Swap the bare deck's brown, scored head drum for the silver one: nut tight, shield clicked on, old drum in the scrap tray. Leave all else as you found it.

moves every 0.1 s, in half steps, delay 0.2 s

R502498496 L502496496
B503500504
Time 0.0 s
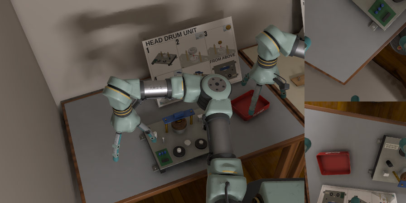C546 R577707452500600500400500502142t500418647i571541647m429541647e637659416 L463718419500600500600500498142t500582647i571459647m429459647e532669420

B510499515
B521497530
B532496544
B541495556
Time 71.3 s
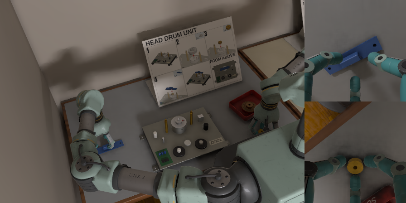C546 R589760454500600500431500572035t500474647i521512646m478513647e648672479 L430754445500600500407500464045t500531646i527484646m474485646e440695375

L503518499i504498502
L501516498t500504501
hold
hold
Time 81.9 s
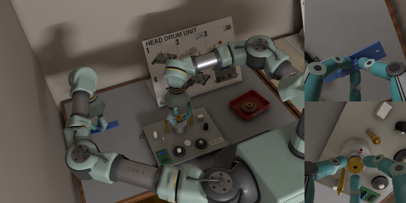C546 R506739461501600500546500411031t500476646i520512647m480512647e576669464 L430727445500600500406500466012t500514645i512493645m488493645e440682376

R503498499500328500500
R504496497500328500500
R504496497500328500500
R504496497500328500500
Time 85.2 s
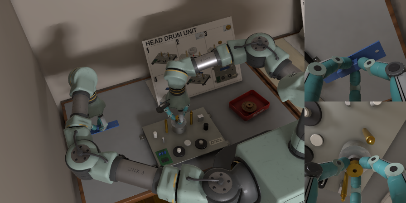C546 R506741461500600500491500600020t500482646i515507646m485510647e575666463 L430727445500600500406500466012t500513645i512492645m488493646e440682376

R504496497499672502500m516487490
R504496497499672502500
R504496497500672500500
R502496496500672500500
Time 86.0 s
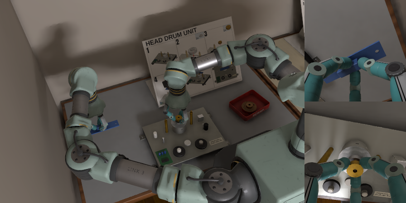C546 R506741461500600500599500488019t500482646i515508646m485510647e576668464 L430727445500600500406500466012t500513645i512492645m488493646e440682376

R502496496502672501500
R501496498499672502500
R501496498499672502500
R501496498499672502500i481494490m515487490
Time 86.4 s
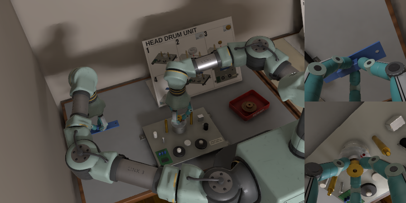C546 R507741461501600500554500416019t500482646i515508646m485510647e576670465 L430727445500600500406500466012t500513645i512493645m488492646e440682376

R501496498500674500500
R501496498500674500500
R500496500500672500500
R500496500502672501500
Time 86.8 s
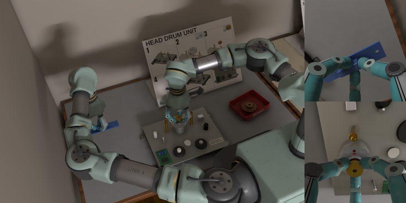C546 R507741461501600500468500405019t500482646i515508646m485509647e576673466 L430727445500600500406500466012t500513645i512493645m488492646e440682376

R500496500502672501500
R502496501502664501500
R502498501500624500500
hold
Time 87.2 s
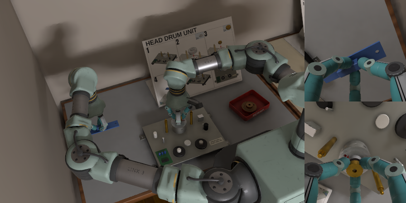C546 R506741461501600500406500465019t500482646i514508646m484509647e576675466 L430727445500600500406500466012t500513645i512493645m488492646e440682376

R503496499500534500500
R503496499t500512495i484495492m514488492
Rt500513494i482494491m516488490
Rt500511495i484496492m514489492
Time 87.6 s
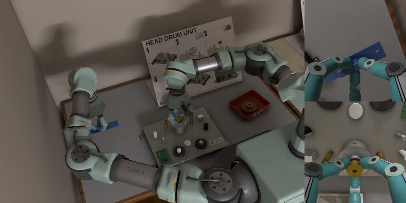C546 R506741461501600499402501517019t500482646i514508646m484509647e576677466 L430727445500600500406500466012t500513645i512493645m488492646e440682376

Rt500510496i486497494m512490493
Rt500508497i489497495m510492495
Rt500503499i496499499m504497499 Li483506491
R503494499500490500500t500499500i501500500m499500500
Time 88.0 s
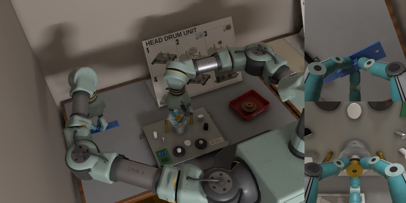C546 R506741461501600499402501519020t500482647i514508646m484509647e576677466 L430727445500600500406500466012t500513645i512493645m488492646e440682376

R503490499500450500500t500498500i502501500m498501500
R503488499500402500500t500497499i502502499m497501499
R503486499500362500500t500496499i503502499m497502499
R503488499499340502500i504502500
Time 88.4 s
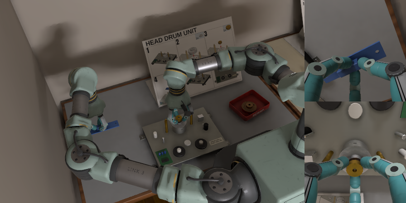C546 R506741461501600499401501514024t500479647i516509647m482510647e576677466 L430727445500600500406500466012t500513645i512493646m488492646e440682376

R504492497500332500500t500499500
R503496499500328500500i502501500
R504496497500328500500i501501500
R503498499500328500500
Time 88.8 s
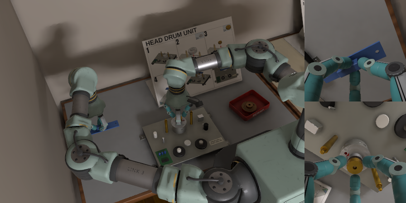C546 R506739461501600500418500443031t500476646i520511646m480511646e576673466 L430727445500600500406500466012t500513645i512493646m488492646e440682376

R503496499500328500500
R504498497500328500500
R504498497500326500500
R504498497500326500500
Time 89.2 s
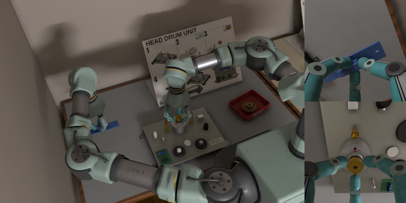C546 R506739461501600500492500400031t500476646i520512646m480512646e576670465 L430727445500600500406500466012t500513645i512493646m488492646e440682376

R503496499500326500500
R503496499500328500500
R503496499500328500500
R504498497500328500500
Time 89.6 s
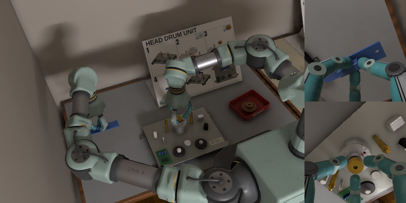C546 R506739461500600500573500432031t500476646i520512646m480512646e576668464 L430727445500600500406500466012t500513645i512493646m488492646e440682376

R504498497500328500500
R504498497500328500500e498504499
R503496499500328500500
R503496499500328500500
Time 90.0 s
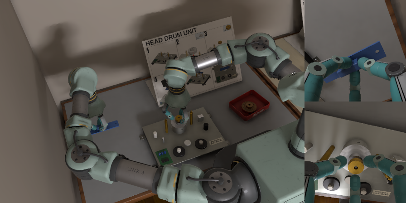C546 R506739461500600500599500514032t500476646i520512646m480512646e576666464 L430727445500600500406500466012t500513645i512493646m488492646e440682376

R504498500500328500500
R504498500500326500500
R504500497500326500500
R503502499500326500500 Lt500493497i482506490
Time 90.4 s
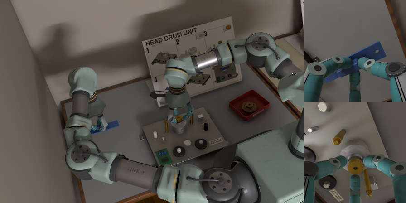C546 R506739461500600500552500585032t500476646i520512646m480512646e576666464 L430727445500600500406500466012t500513645i512493646m488492646e440682376

R503506499500328500500
R503508499500336500500
R504506497500378500500
R502504496500426500500
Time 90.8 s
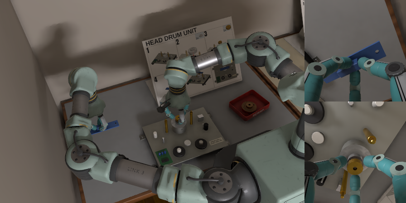C546 R506740461500600500466500594032t500476646i520512646m480512646e576665463 L430727445500600500406500466012t500514646i512493645m488492646e440682376

R504500497
R504498497500488500500
hold
Ri502500500
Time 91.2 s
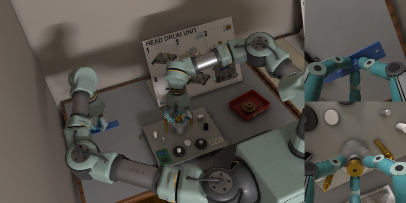C546 R506741461500600500423500564031t500476646i520512646m480512646e575665463 L430727445500600500406500466012t500514646i512493645m488492646e440682376

hold
Rt500504500i498498500m503498500
Ri497498500m504498500
R501498498500502500500t500504500m504498500
Rt500504500i496498500m504498500
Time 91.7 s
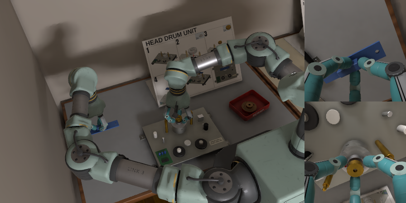C546 R506741461500600500422500563030t500477646i520511646m480511646e575665463 L430727445500600500406500466012t500514646i512493645m488492646e440682376

Rt500504500m500501500
R503498499500502500500t500499500i496498501
R503498499500510500500t500503499i498499499m504498498
R503498499500552500500t500507497i492496496m511493495
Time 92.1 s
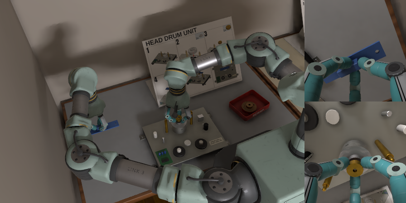C546 R506741461500600499422500563023t500481647i516509646m482510647e575665463 L430727445500600500406500466012t500514646i512493645m488492646e440682376

R503498499500598500500t500509496i492496495m511493495
R503498499502640501500t500509496i491495495m511493495
R504498497502660501500t500510496i490495495m511492495
R504498497502668501500i489494494m512492494
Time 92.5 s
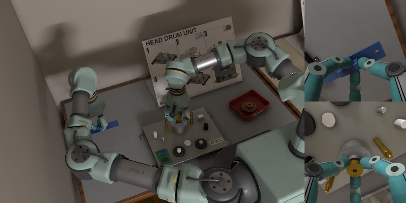C546 R506741461500600499435501576021t500482646i515508646m484510646e575665463 L430727445500600500406500466012t500514646i512493645m488492646e440682376

R504498497499670502500t500511495i487493493m514491493
R501498498499672502500t500512494i486492492m515490491
R501498498499672502500t500513494i485492491m516489491e498520504
R501496498500672500500
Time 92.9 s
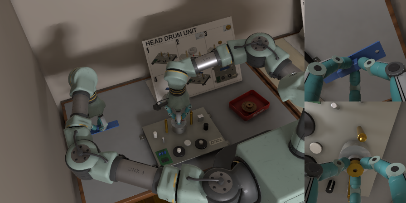C546 R506741461500600500513500599020t500482646i515509646m484510646e575666463 L430727445500600500406500466012t500514646i512493645m488492646e440682376

R503496499500672500500
R503496499502672501500
R503498499502674501500
R503498499502674501500
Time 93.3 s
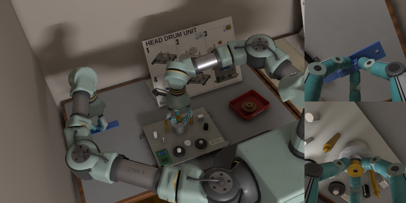C546 R506741461500600500585500552020t500483646i515509646m484510646e576668464 L430727445500600500406500466012t500514646i512493645m488492646e440682376

R503498499500674500500
R503496499500672500500
R503496499500672500500
R504498497500672500500
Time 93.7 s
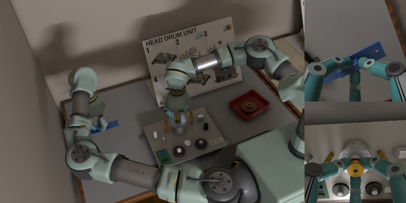C546 R506741461500600500594500466020t500483646i515509646m484509646e576669464 L430727445500600500406500466012t500514646i512493645m488492646e440682376

R504498497502672501500
R504498497502672501500
R504498497500672500500e498526504
R503498499499672502500
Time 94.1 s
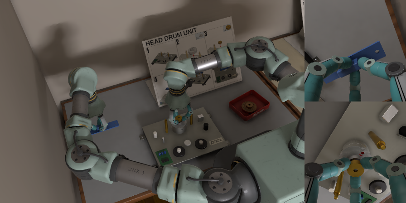C546 R506741461501600500533500406020t500483646i516509646m485509646e576671465 L430727445500600500406500466012t500514646i512493645m488492646e440682376

R503498499499672502500
R501498498500672500500
R502498496500672500500
R502498496500672500500
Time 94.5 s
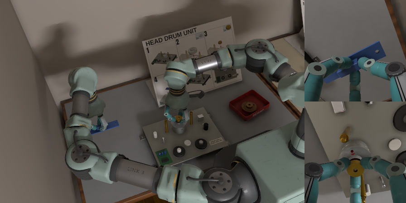C546 R506741461500600500448500415020t500483646i516508646m485509646e576674466 L430727445500600500406500466012t500514646i512493645m488492646e440682376

R502498496500664500500t500512494i484492491m514489492
R504498497500624500500
hold
hold
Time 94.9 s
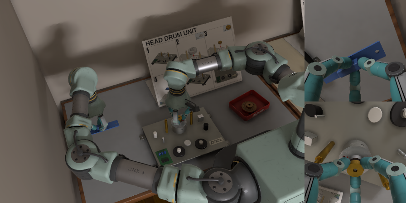C546 R506741461500600500401500486020t500482646i515508646m485509646e577677466 L430727445500600500406500466012t500514646i512493645m488492646e440682376

Rt500509496i490495495m510493495
hold
hold
R501496498t500507497i492496496m508495496
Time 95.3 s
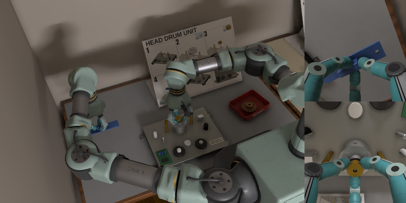C546 R506741461501600500402501518020t500482646i515508646m484509646e577678466 L430727445500600500406500466012t500514646i512493645m488492646e440682376

R501494498500492500500t500502499i497498499m503498499
R501490498500452500500t500499500i501500500m499500500
R503486499500402500500t500498500i502501500m498501500
R503486499500362500500t500497500i503502500m498502500
R503488499500340500500i503502500m498502500
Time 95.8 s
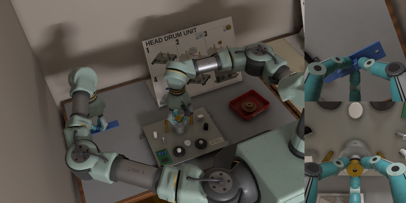C546 R506741461501600500401501514022t500481647i516509646m483509647e576678466 L430727445500600500406500466012t500514646i512493645m488492646e440682376

R503492499500332500500m498501500
R504494497500328500500i501500500
R503496499500328500500t500499500i501500500m499501500
R504496497500328500500i501501500
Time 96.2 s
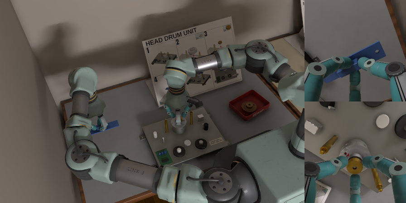C546 R506740461501600500418501443029t500478647i519511646m481511647e576674465 L430727445500600500406500466012t500514646i512493645m488492646e440682376

R504496497500328500500t500499500
R503496499500328500500t500499500
R503498499500328500500
R503498499500328500500
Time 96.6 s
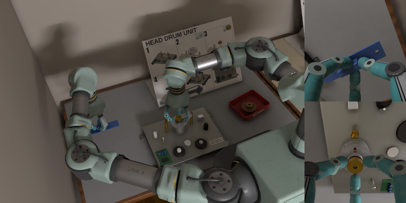C546 R506740461501600500492500400031t500477647i520511646m480512647e576670465 L430727445500600500406500466012t500514646i512493645m488492646e440682376

R504496500500328500500
R504496497500326500500
R504496497500326500500
R504498497500326500500
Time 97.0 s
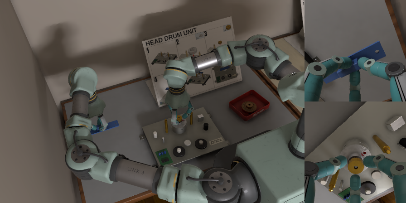C546 R506740461500600500573500431031t500476647i520512646m480512647e576668464 L430727445500600500406500466012t500514646i512493645m488492646e440682376

R503496499500328500500e496504498
R503496499500328500500
R503496499500328500500
R503498499500328500500
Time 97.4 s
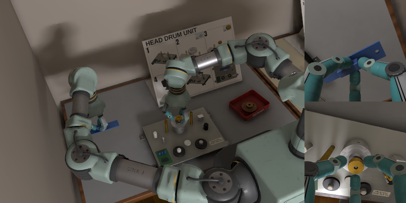C546 R506739461500600500599500514032t500476647i520512646m480512647e576666464 L430727445500600500406500466012t500514646i512493645m488492646e440682376

R503498499500328500500
R504498497500328500500
R504500497500328500500
R504502497500326500500
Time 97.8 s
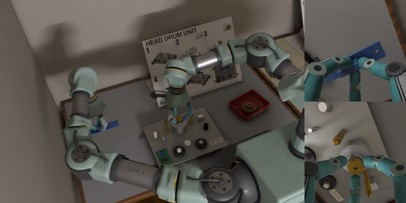C546 R506739461500600500552500586032t500476647i520512646m480512647e576666464 L430727445500600500406500466012t500514646i512493645m488492646e440682376

R503506499500326500500
R503508499500334500500
R503506499500378500500
R504502497500426500500
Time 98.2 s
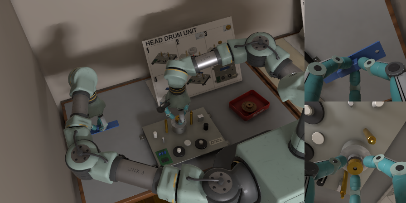C546 R506740461500600500466500594032t500476647i520512646m480512647e576665463 L430727445500600500406500466012t500514646i512493645m488492646e440682376

hold
R504498497i502500501
hold
hold
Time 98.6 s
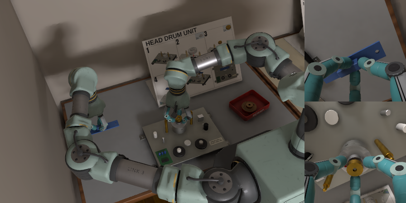C546 R506741461500600500423500564031t500476647i519512646m480512647e575665463 L430727445500600500406500466012t500514646i512493645m488492646e440682376

Rt500504500i498498501m504498500
Rt500505500i496498500m505497500
R503498499500502500500t500505500i495497500m505497500
Rt500505500i495497500m505497500
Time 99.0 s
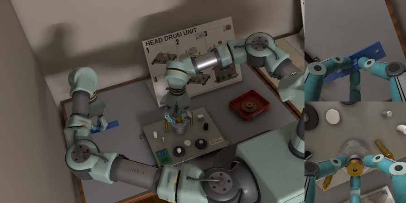C546 R506741461500600500422500563028t500478647i520511647m481511647e575665463 L430727445500600500406500466012t500514646i512493645m488492646e440682376

Rt500501500i495497500m501499500
R503498499500510500500t500504498i495497497m505497497
R503498499500552500500t500508496i489494494m512493494
R504498497500600500500t500510495i488493493m513492493
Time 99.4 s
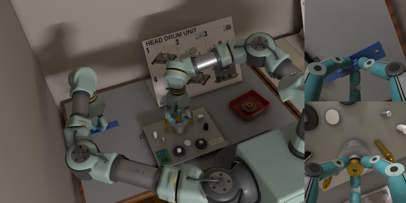C546 R506741461500600499423500563022t500481647i516509648m483510648e575665463 L430727445500600500406500466012t500514646i512493645m488492646e440682376

R504498497502640501500
R504496497502660501500i488494494
R504496497501668503500t500510496i487494493m512491493
R504496497499670502500t500511495i486493492m514490492
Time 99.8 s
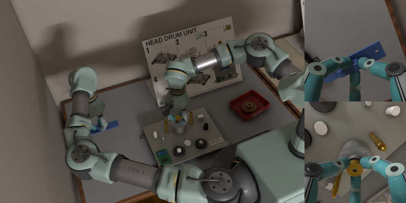C546 R506741461500600500460500592020t500482646i516508647m485510647e575666463 L430727445500600500406500466012t500514646i512493645m488492646e440682376

R504498497499672502500t500512495i484492491m515489491
R502496496499672502500t500512494m516488490
R502496496500672500500m515488490e493520501
R502496496500672500500i484491491
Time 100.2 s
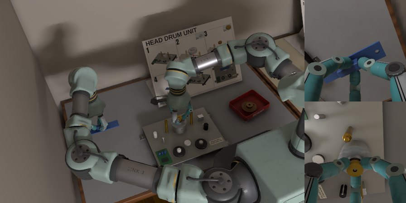C546 R506741461500600500545500589019t500482646i515509646m485510647e576666464 L430727445500600500406500466012t500514646i512493645m488492646e440682376

R502496496500672500500
R501496498500672500500
R501496498500672500500
R501496498502672501500
